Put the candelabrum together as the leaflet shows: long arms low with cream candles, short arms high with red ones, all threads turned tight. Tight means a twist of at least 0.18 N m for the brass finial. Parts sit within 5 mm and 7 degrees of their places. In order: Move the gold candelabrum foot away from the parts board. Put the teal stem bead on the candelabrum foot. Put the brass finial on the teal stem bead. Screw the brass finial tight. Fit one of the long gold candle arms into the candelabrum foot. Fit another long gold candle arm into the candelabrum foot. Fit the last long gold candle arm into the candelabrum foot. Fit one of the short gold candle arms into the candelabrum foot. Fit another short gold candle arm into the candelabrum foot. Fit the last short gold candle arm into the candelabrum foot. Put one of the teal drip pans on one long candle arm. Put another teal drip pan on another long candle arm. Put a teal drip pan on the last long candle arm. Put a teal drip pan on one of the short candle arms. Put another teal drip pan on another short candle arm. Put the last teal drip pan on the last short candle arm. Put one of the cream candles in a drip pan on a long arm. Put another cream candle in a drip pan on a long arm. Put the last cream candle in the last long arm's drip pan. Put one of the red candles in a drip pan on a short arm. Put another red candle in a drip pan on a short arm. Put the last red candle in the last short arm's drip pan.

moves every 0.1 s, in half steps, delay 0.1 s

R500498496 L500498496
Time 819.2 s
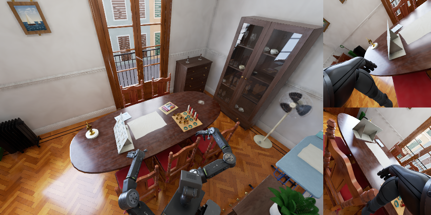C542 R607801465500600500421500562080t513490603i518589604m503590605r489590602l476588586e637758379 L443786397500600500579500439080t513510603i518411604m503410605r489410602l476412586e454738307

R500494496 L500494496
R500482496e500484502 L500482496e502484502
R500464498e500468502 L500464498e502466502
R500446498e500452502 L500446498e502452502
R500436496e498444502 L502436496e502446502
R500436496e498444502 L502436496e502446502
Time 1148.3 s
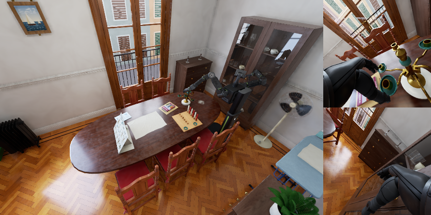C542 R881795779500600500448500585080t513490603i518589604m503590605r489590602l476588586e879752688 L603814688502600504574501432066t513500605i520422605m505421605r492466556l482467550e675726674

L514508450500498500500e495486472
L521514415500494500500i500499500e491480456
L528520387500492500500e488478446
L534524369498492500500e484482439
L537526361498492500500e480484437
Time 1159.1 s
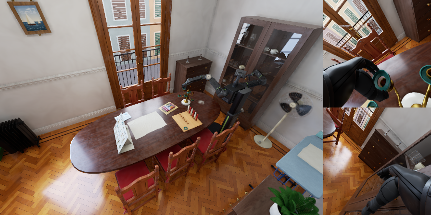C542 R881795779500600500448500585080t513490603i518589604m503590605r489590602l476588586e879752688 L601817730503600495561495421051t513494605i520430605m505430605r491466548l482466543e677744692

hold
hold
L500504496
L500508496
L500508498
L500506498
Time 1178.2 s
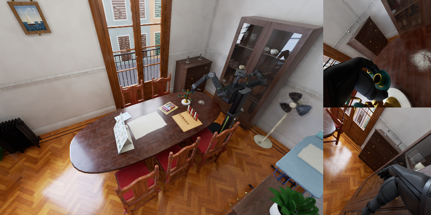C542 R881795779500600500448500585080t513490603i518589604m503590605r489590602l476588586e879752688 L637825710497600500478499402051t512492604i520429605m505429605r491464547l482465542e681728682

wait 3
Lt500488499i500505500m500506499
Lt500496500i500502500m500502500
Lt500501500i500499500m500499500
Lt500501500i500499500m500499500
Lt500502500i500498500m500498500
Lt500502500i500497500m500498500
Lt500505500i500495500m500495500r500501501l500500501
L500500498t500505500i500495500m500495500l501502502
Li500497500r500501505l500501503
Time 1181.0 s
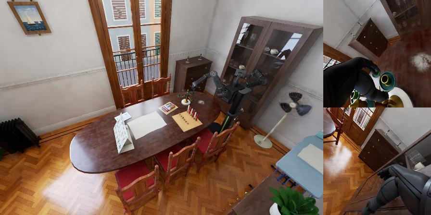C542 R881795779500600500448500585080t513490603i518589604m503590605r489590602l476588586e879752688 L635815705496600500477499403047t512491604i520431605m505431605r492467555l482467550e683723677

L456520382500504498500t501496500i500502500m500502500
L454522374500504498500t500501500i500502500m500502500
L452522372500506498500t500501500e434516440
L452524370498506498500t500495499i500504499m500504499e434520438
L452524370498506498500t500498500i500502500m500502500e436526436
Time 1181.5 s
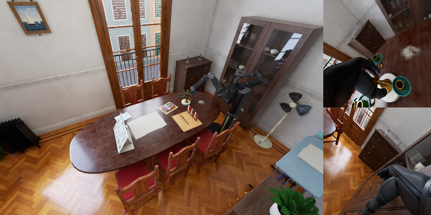C542 R881795779500600500448500585080t513490603i518589604m503590605r489590602l476588586e879752688 L625820680498600501473500404037t512486604i520437605m505436605r492467555l482467550e669726665

L452524370498506498500t500497500i500502500m500502500e439526422
L452528372t501492499i499504500m500504499r500499499l500500499e441530410
L454536376498504498500t500499500i500499500m500499500r500500501l500500501e443534398
L461556397498504500500i500499500m500499500r500500501e445544406
L471572421498504500500l500500501e450554428
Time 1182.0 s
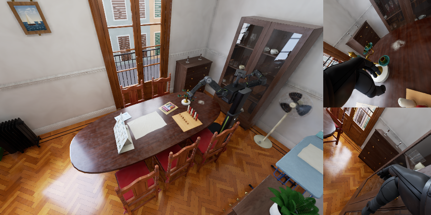C542 R881795779500600500448500585080t513490603i518589604m503590605r489590602l476588586e879752689 L615827654500600500470500405031t513482604i520438605m505438605r492466556l482467550e656733647

L482572453i500499500
L491560478
L498536494
hold
L502504498
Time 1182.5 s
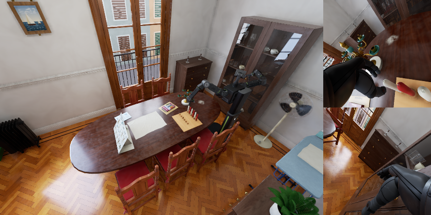C542 R881794779500600500448500585080t513490603i518589604m503590605r489590602l476588586e879752688 L613838648500600500469500405033t513483604i520437605m505438605r492466556l482467551e651741641

hold
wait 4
L500500500
L500500502
hold
hold
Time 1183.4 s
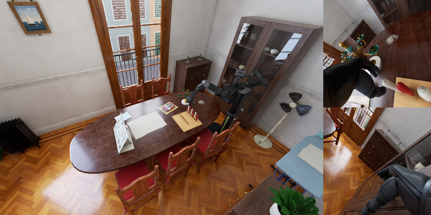C542 R881795779500600500448500585080t513490603i518589604m503590605r489590602l476588586e879752688 L613838648499600500469499405033t513483604i520437605m505438605r492466556l482467551e651741641

hold
hold
L502516498
L502532498
L502544498502500498500
L502546498
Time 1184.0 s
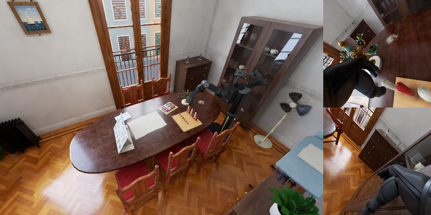C542 R881795779500600500448500585080t513490603i518589604m503590605r489590602l476588586e879752688 L613841648500600500469500405033t513483604i520437605m505438605r492466556l482467551e649744641

L500544498
L502538498
L502524498
hold
hold
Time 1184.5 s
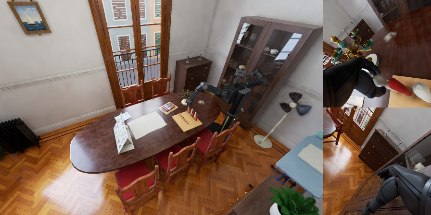C542 R881794779500600500448500585080t513490603i518589604m503590605r489590602l476588586e879752688 L613849648501600500469501405033t513483604i520437605m505438605r492466556l482467551e647749640

hold
Lt500497500i500502500m500502500
Lt500495500i500504500m500504500
Li500504500m500504500
Lt500496500i500504500m500504500
Lt500496500i500504500m500504500
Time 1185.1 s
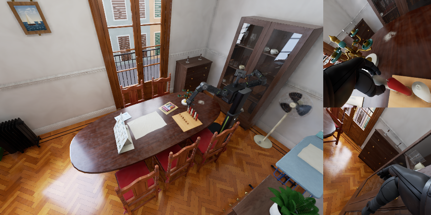C542 R881795779500600500448500585080t513490603i518589604m503590605r489590602l476588586e879752688 L613849648500600500469500405024t513479604i520442605m505442605r492466556l482467551e647749639

Li500504500m500504500
Lt500497500i500504500m500504500
Lt500497500i500504500m500504500
Lt500496500i500504500m500504500
Lt500501500i500505500m500499500
Li500503500
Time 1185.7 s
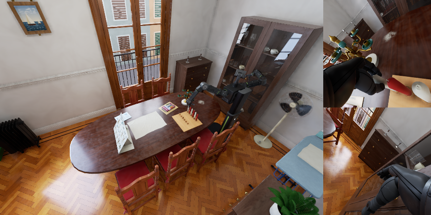C542 R881795779500600500448500585080t513490603i518589604m503590605r489590602l476588586e879752688 L613849648500600500469500405015t513476605i520448605m505447605r492466556l482467551e647748640

Lt500493498m500503499r500500499l500500499
Lt501486496i499502498m500506498r500500497l500500498
Lt501490498i499501499m500504499l501500498
Li499503499m500504499r500500497l501500498
Lt501491498i499505499m500505499l501500498
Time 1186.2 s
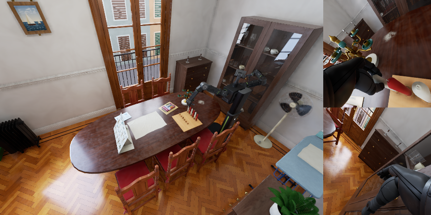C542 R881795779500600500448500585080t513490603i518589604m503590605r489590602l476588586e879752688 L613849648500600500469501405014t513474604i520448605m505447605r492466553l482467549e647749639

Lt501490497i499506498m500506498r500500498l500500498
Lr500500498l500500498
Lr500500498l500500498
Li500504499r500500498
Lr500500498l500499498
L500492498
L500478498
L500462500t500490497i499505498r499499499l500499499
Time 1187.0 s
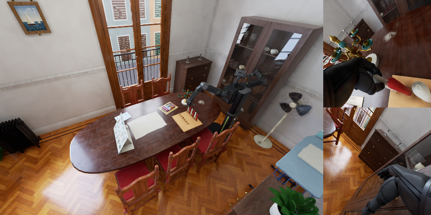C542 R881795779500600500448500585080t513490603i518589604m503590605r489590602l476588586e879752688 L613849648500600500469501405013t513474604i520448605m506447605r492467549l482466544e647748640

L500448500e518462503
L502428500
L502402500
L512386514500498500500t500488496m499506497r500499499l500499499
L527382539502496500500t501487496i499506499m499507497
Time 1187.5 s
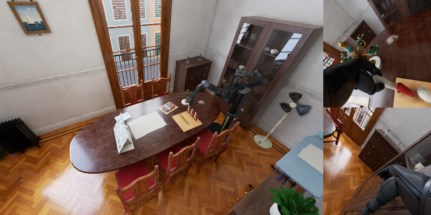C542 R881794779500600500448500585080t513490603i518589604m503590605r489590602l476588586e879752688 L613834649500600501469500405013t513474604i520449605m506447605r491466548l482466543e653737642

L542388563502494502500t501486495i499506498r500499499e575414538
L551396582504494502500m500508497r500499500
L557404590504492500500t501486496r500499500
L561410594504492500500
L561416596504492500500
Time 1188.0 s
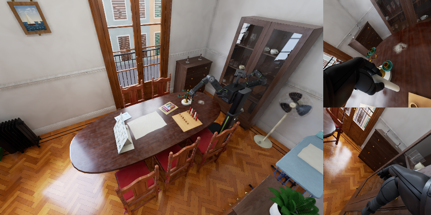C542 R881795779500600500448500586080t513490603i518589604m503590605r489590602l476588586e879752688 L622812663498600502474502404013t513474604i520449605m505448605r492464547l482465542e671720651

L559424594504494500500
L550450576504494500500
L532488551e533486517
L515514525
L504518508
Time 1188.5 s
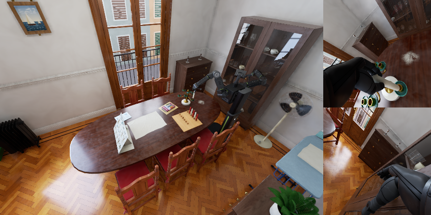C542 R881795779500600500448500585080t513490603i518589604m503590605r489590602l476588586e879752688 L633801680497600504478503403013t513474604i520449605m506448605r492464547l482465542e683713658

hold
hold
hold
hold
L500508498502500502500
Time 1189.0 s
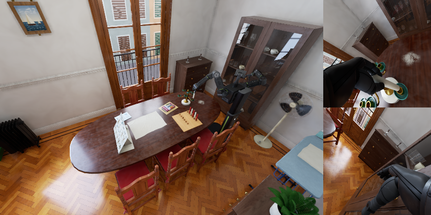C542 R881795779500600500448500585080t513490603i518589604m503590605r489590602l476588586e879752688 L633803680497600504478503403013t513474604i520449605m506448605r492464547l482465542e682714658

L498518496502500504500
L498524496502500506500
L498522496
L500516498
hold
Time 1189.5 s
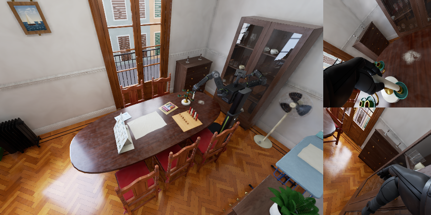C542 R881795779500600500448500585080t513490603i518589604m503590605r489590602l476588586e879752688 L633807680495600505478504403013t513474604i520449605m506448605r492464547l482465542e681714658

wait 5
L498500496
hold
hold
hold
L498504498
L498508498
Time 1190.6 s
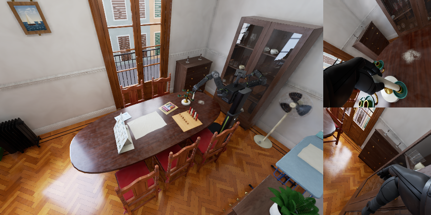C542 R881795779500600500448500585080t513490603i518589604m503590605r489590602l476588586e879752688 L633808680494600505478504403013t513474604i520449605m506448605r492464547l482465542e680715658

L498512498
L498512498
L500510498
hold
hold
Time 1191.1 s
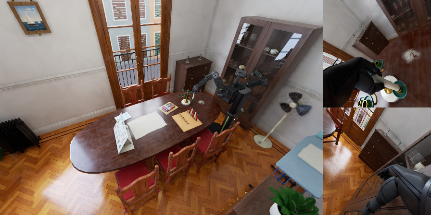C542 R881795779500600500448500585080t513490603i518589604m503590605r489590602l476588586e879752688 L633809680494600505478504403012t513474604i520449605m506448605r492464547l482465542e679715658

hold
L496506498500500500500
hold
L498500498
L498492498
L498484498
L498478498
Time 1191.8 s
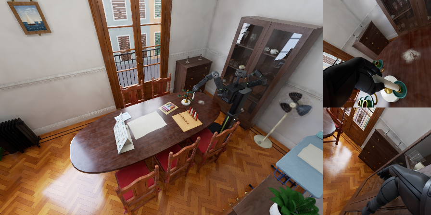C542 R881795779500600500448500585080t513490603i518589604m503590605r489590602l476588586e879752688 L633808680494600505478504403013t513474604i520449605m506448605r492464547l482465542e680715658

L500480496
hold
hold
hold
Lt502486496m499509496
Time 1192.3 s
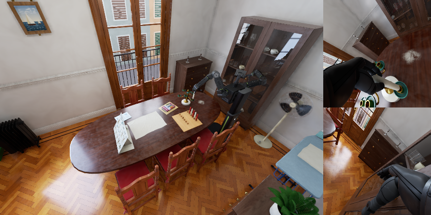C542 R881795779500600500448500585080t513490603i518589604m503590605r489590602l476588586e879752688 L633806680494600505478504403013t513474604i520449605m506448605r492464547l482465542e682714658

hold
L500500498
L500506498
L500512498500500502500
L500512498
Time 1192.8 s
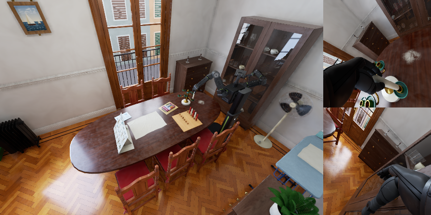C542 R881795779500600500448500585080t513490603i518589604m503590605r489590602l476588586e879752688 L633806680494600505478504403012t514474605i520449605m505449605r492464547l482465542e681714658

hold
hold
Lt500485495m500507496
hold
hold
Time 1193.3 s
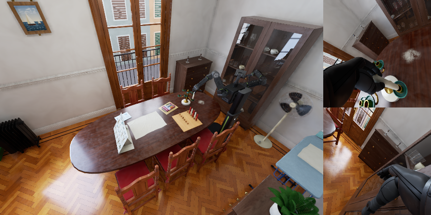C542 R881795779500600500448500585080t513490603i518589604m503590605r489590602l476588586e879752688 L633807680493600505478503403012t514474605i520449605m505448604r492464547l482465542e681714658

L500502494
L502502490
L502504490
L500504492
L500506496
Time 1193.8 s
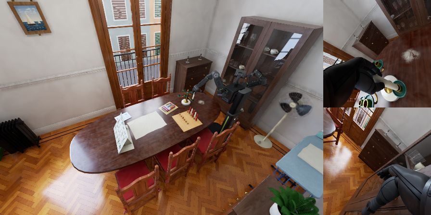C542 R881795779500600500448500585080t513490603i518589604m503590605r489590602l476588586e879752688 L633808679493600505478503403012t514474605i520449605m505448604r492464547l482465542e681714657

L498506498
L500508498
L500510498
L500508498
hold
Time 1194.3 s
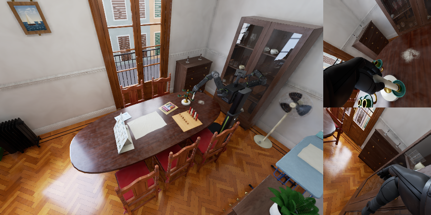C542 R881795779500600500448500585080t513490603i518589604m503590605r489590602l476588586e879752688 L633809679493600505478503403012t514474604i520449605m505448604r492464547l482465542e680715657

hold
Lt499486495i498506498m500508497
hold
hold
L498496498
L498488498
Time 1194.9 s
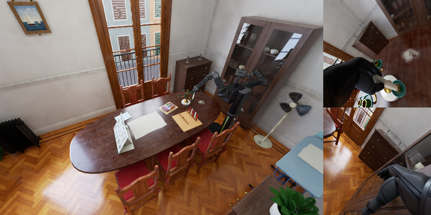C542 R881795779500600500448500585080t513490603i518589604m503590605r489590602l476588586e879752688 L633809679493600505478503403013t513474604i520449605m505448604r492464547l482465542e680715657

L498480498
L500478496
L500482496
hold
hold
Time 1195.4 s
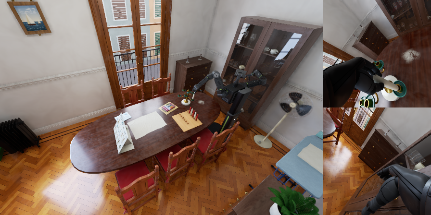C542 R881795779500600500448500585080t513490603i518589604m503590605r489590602l476588586e879752688 L633806679493600505478503403013t512474604i519449605m505448604r492464547l482465542e682714658

hold
hold
L498508502496500496500
L498514504494500494500
L498512504494500494500
L498508502
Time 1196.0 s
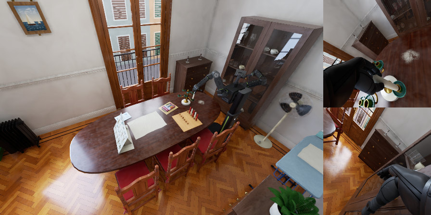C542 R881795779500600500448500585080t513490603i518589604m503590605r489590602l476588586e879752688 L633807679495600503478502403013t512474604i519449605m505448604r492464547l482465542e681715660

hold
hold
hold
L500500496
L500502496
L500504496e496500492
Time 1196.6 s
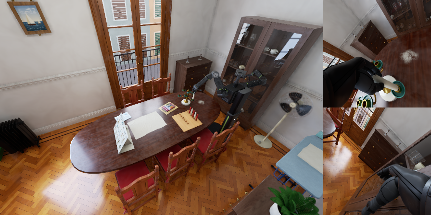C542 R881795779500600500448500585080t513490603i518589604m503590605r489590602l476588586e879752688 L633808680496600502478501402013t512474604i519449605m505448604r492464547l482465542e681715660

L498506496
L498510498
L500510498
L500508498
L500504498
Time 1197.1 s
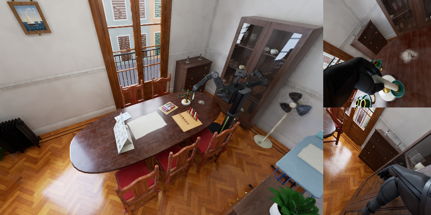C542 R881795779500600500448500585080t513490603i518589604m503590605r489590602l476588586e879752688 L633810680496600502478501402013t512474604i519449605m505448604r492464547l482465542e679716659

hold
hold
L500512498
L498522498
L498526498
L498522498
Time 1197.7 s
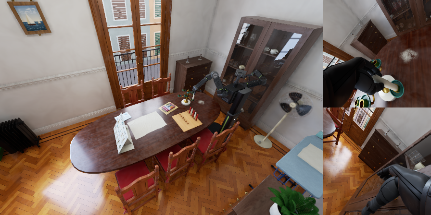C542 R881795779500600500448500585080t513490603i518589604m503590605r489590602l476588586e879752688 L633812680496600502478501402013t512474604i519449605m505448604r492464547l482465542e678717659

hold
L500506498
hold
hold
hold
Lt500493498i500503499m500504498
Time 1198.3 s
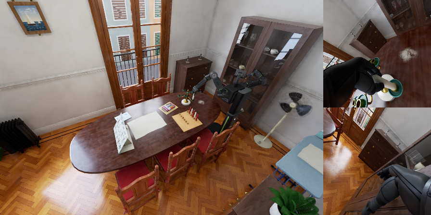C542 R881795779500600500448500585080t513490603i518589604m503590605r489590602l476588586e879752688 L633814680496600502478501402013t512474604i519449605m505448604r492464547l482465542e677718659

Lt501500500i500501500m500501500
Lt500501500i500499500m500499500
Lt500501500i500498500m500498500
Lt500501500i500497500m500497500
Lt500502500i500497500m500497500
Lt500507500i500493500m500493500r500501503l500501503
Lt500506500
